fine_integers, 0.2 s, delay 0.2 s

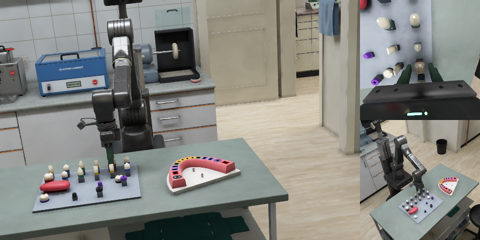R 554 -90 929, 0 0 -100, -100 -3 0, 45. Base. Camera 2191 44 1567, -95 7 -30, 10 99 -8
55421,-9046,92860,22512,-21867,-23,4483,0,0,0

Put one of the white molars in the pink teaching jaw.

55370,-9043,92446,22610,-21842,21,483,15,-3,4
